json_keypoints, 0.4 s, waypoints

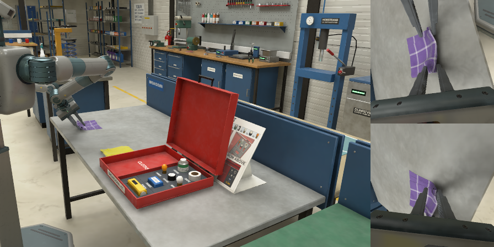R 526 -28 850, 55 -14 -82, -65 55 -53, 28. L 601 61 851, 19 -55 -82, -65 56 -52, 28. Base. Camera -1022 -1390 1513, 88 37 -31, 39 -92 2
{"right": {"points": [460.5, -10.5, 948.6, 541.8, -40.7, 862.3, 510.8, -14.7, 837.2]}, "left": {"points": [578.7, 126.6, 949.1, 585.8, 74.1, 838.8, 616.6, 47.7, 863.7]}, "base": [0.0, 0.0, 0.000]}

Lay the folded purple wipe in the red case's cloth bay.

{"right": {"points": [450.3, -1.8, 971.9, 532.6, -32.8, 886.5, 499.7, -5.1, 859.7]}, "left": {"points": [569.2, 134.2, 972.5, 575.5, 83.1, 861.2, 608.5, 55.1, 887.4]}, "base": [-0.1, 0.0, 0.001]}
